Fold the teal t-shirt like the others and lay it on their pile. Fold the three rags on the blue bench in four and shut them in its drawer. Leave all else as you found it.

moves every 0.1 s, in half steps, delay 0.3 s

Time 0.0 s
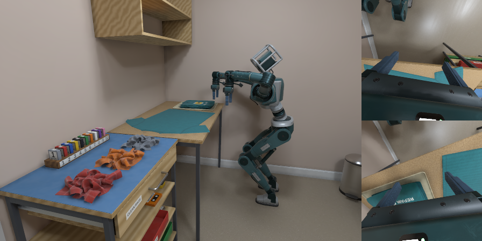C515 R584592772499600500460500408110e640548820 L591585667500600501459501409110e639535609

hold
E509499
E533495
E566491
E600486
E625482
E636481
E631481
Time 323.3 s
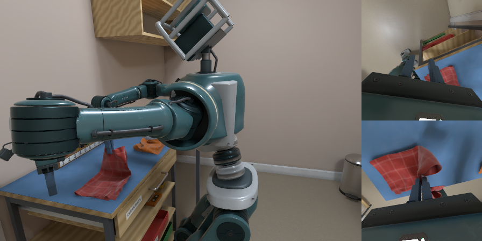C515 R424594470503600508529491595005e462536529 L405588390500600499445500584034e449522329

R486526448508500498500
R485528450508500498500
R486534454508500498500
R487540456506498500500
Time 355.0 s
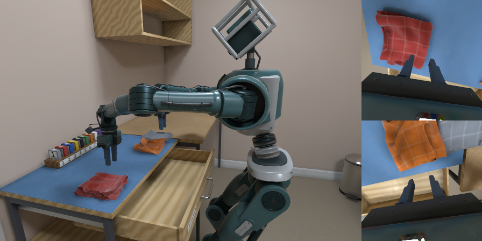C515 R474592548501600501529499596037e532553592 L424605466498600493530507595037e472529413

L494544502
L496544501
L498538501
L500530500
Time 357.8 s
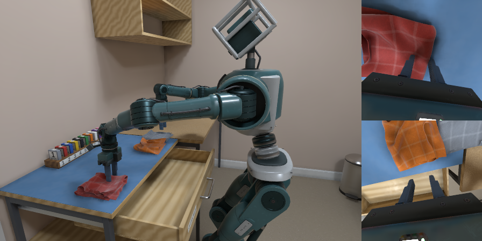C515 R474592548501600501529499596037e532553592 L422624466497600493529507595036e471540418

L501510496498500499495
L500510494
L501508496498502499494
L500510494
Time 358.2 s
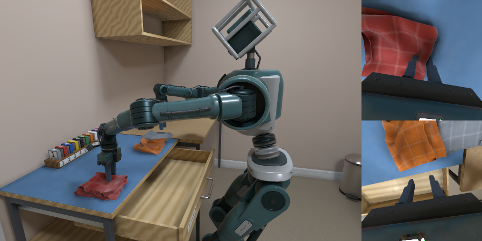C515 R474592548501600501529499596037e532553592 L422623465497600492528508596025e471540417

L500510492498500501494
L499510490
L496510489498500501494
L496510487
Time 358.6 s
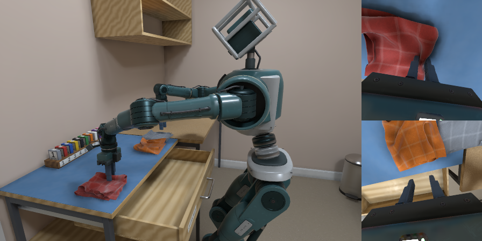C515 R474592548501600501529499596037e532553592 L422623465497600491529510595016e471540418

L496510487498500499495
L498510486498498499495
L498510488500498500495
hold
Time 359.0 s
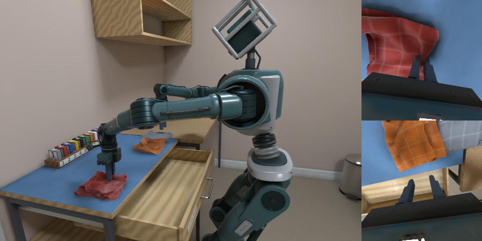C515 R474592548501600501529499596037e532553592 L422623464496600491529510595011e471540418

L497510490498500501500
hold
hold
L497508490
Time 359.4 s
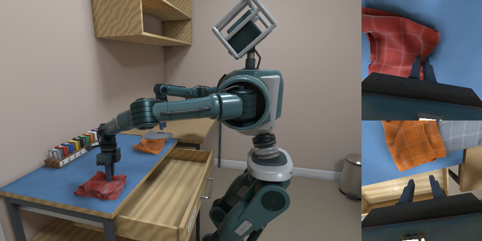C515 R474592548501600501529499596037e532553592 L422623463497600491529509595009e471540417

L498504492
L498502492
L498502494
L497502497
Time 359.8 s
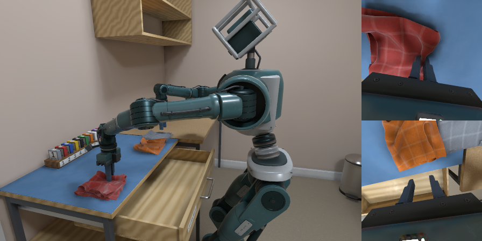C515 R474592548501600501529499596037e532553592 L422623463497600491529510595009e471540417

L497502497
hold
hold
hold
L499492496
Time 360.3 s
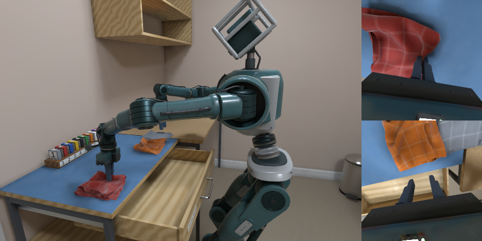C515 R474592548501600501529499596037e532553592 L421623462497599490529510595004e471540416

L498478494502500499500
L498462492504500499500
L498450492504500499500
L497438490504500499500
L498432488e506462477
L500428487e505458482
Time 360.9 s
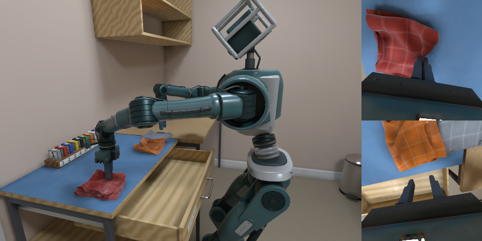C515 R474592548501600501529499596037e532553592 L421618461497600491529509595004e471538414

L502428487
L504432486
L507434483
L519434481
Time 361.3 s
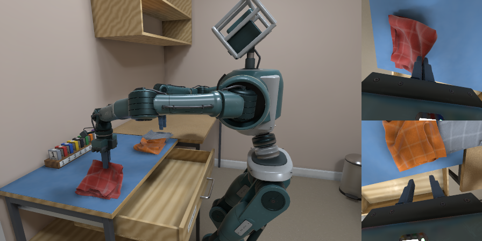C515 R474592548501600501529499596037e532553592 L421604459497600493529507595004e472530409

L533436477
L542454474e520472456
L548472473e523478453
L554488473e525486451
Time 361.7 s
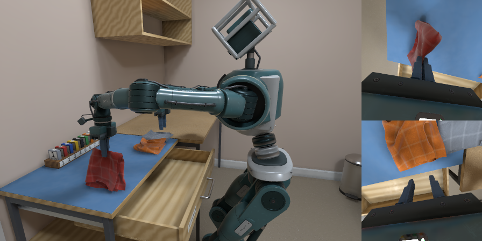C515 R474592548501600501529499596037e532553592 L423590456498600493529507595004e475524404

L561494473
L565498472
L568498471
L571498472
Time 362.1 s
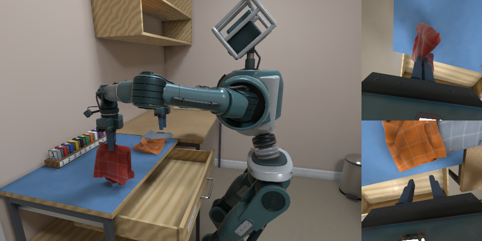C515 R474592548501600501529499596037e532553592 L433583450497600493529507595004e480519393

L571500472
L569502473e535500456
L569504473
L571510474
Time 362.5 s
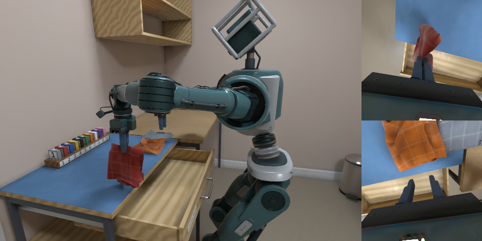C515 R474592548501600501529499596037e532553592 L447582444497600493529507596004e486520382

L569516473
L562520477
L555524481
L541534485
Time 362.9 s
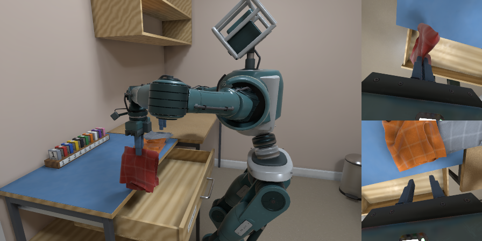C515 R474592548501600501529499596037e532553592 L462583438497600493529507595004e494521373

L530542489
L519540494501500498500
L511532496
L506518498
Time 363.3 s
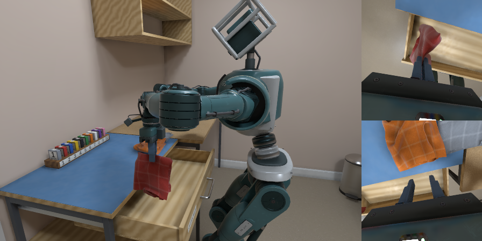C515 R474592548501600501529499596037e532553592 L473589434497600493529507595004e499525366

hold
hold
hold
hold
